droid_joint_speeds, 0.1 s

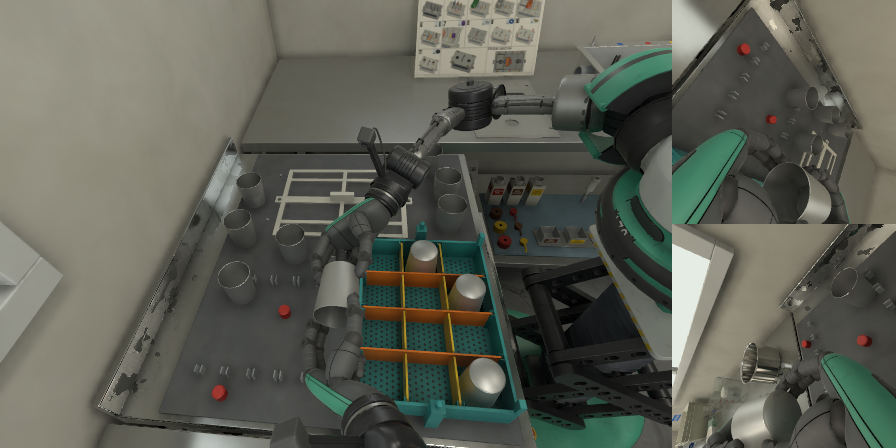R joints 84 33 -72 102 58 -28 133, 579 124 206, 0 100 1, 87 1 -49, 45, tips 15 16 124, 24 76 125, 6 76 125, -10 40 63, -21 39 57. L joints 76 69 -57 96 127 -54 82, 580 185 207, 0 -100 0, -64 0 77, 52, tips 15 -12 125, 24 -80 125, 7 -80 125, -10 -42 56, -22 -41 51. Torso joints 177. Base. Camera 533 397 624, 11 -66 -74, -99 -9 -7

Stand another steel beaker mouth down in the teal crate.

[0.00, 0.00, 0.00, 0.00, 0.00, 0.00, 0.00, 0.69, 0.000, 0.000, 0.000, 0.000, 0.000, 0.000, 0.000, -0.010, 0.000, 0.000, 0.000, 0.000, 0.001, 0.010, -0.007, 0.00, 0.00, 0.00, 0.00, 0.00, 0.00, 0.00, 0.43, 0.005, 0.010, 0.001, 0.002, -0.013, 0.002, 0.000, -0.012, 0.001, 0.000, 0.000, 0.000, 0.000, 0.000, 0.000, 0.000, 0.000, 0.000, 0.00]
